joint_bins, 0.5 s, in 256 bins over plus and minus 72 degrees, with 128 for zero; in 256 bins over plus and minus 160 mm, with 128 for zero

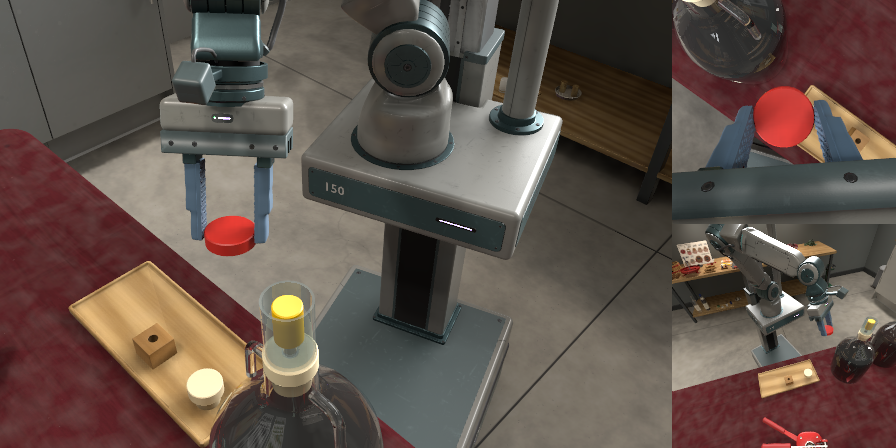R joints 72 32 89 112 142 -49 10, 545 4 331, 36 14 -92, 37 -93 0, 48. Torso joints 487. Camera 942 305 754, -68 -33 -65, -43 90 0

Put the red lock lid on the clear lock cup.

96 131 120 99 128 113 126 93 128
